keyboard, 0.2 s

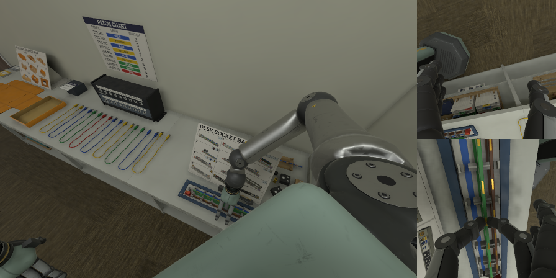R 93 792 256, -5 99 -11, -41 -12 -91, 0, tips 0 -10 144, 23 77 145, 0 7 146, -23 78 145. L -504 630 32, 1 100 0, -71 1 70, 126, tips 0 76 145, 23 -74 147, 0 -74 147, -23 -74 147. Base. Head -30 50. Camera 840, 0 77 64, 100 0 0

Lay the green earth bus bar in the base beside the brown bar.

R> a1 f7 w1 k1 l1
